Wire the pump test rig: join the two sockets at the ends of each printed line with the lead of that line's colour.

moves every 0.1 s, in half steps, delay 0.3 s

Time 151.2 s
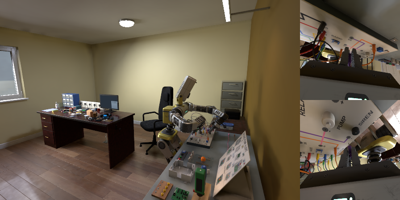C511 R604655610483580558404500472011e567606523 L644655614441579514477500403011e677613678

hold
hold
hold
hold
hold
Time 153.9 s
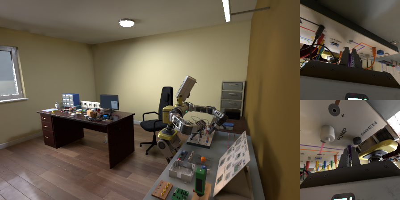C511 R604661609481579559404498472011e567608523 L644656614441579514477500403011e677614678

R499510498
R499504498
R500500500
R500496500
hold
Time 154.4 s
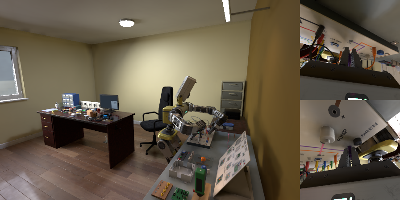C511 R604662609481579558404497472011e567608523 L644657614441579514477500403011e677614678

hold
hold
R500500500500500500500
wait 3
R500500500500500500511
hold
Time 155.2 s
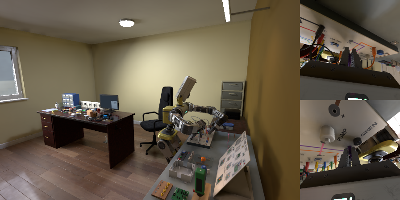C511 R604662609481580557404497472011e568608523 L644656613441579514477500403011e677614678

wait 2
R499498498
R501486493 L500496500
R506472482 L500492500
R508456473502500499500 L500488500
R510438467500502500500 L500484500499500498500
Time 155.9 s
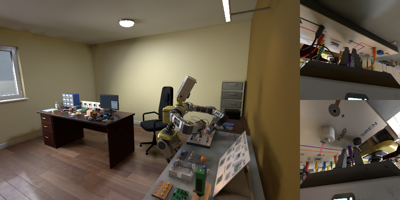C511 R604661609481580557404497472022e567607523 L644656613441579514477500403011e677614678

R513418469490514496500 L500478500
R515404468478526490500 L502476499499500498500
R519410453472538486500e455446502 L502480499498500496500
R529424435471546482500e450454504 L499490498
R537446423472550479500 L499510498501500497500
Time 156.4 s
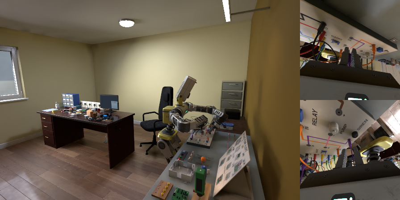C511 R607641600490585552402500482022e560599522 L644651613442580514477500403011e677612678

R543466417475550476500 L501530497501500497500
R545476411478550474500 L502538499
R547478411481548471500 L500534500
R544480414486544471500 L500530500
R540482420491536473500 L500526500
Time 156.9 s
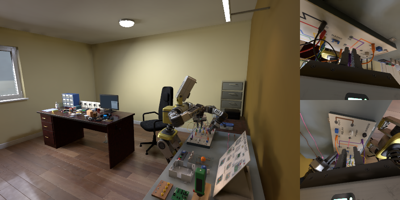C511 R617628579527593526405520525022e546593523 L644655613444582514477500403011e677613678

R535486433496526480500 L500522500
R525490450496518486500 L500516500
R512494473497510493500 L500508500
hold
R500500500
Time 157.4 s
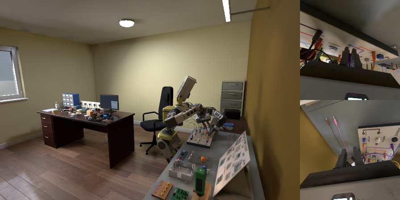C511 R626623561550586508423540549022e537597524 L644661613444582514477500403011e676617678

L500500500
hold
hold
hold
hold
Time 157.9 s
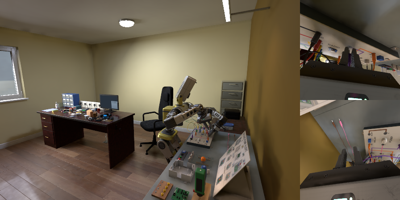C511 R627623559552585506425542550022e537597524 L644662613444582514477500403011e676617678

hold
hold
L500502500493500503500e503500512
L500506500482500510500e505508526
L501508502477500512500
